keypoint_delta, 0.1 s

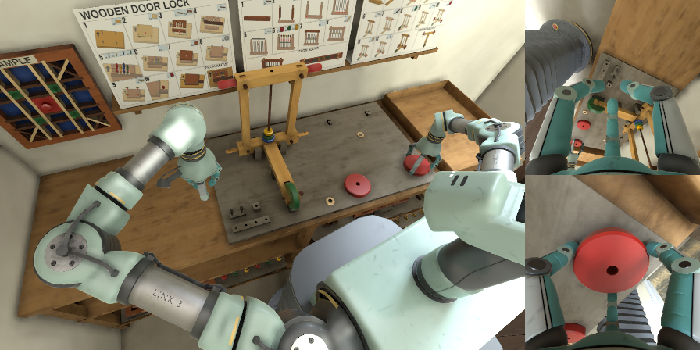R 708 936 702, 3 99 -10, 31 -10 -95, 104, tips 0 -61 147, 51 29 146, -52 29 147. L -148 614 376, 0 100 0, -96 0 28, 28, tips 0 22 146, 19 -11 146, -19 -11 146. Base. Camera 1780, 1 83 56, 100 -2 0

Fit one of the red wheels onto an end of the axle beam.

R499465503504499486495502514t500517500i476487498m523488498 L500500500504500498496500501t500500500i500500500m500500500 B500500500
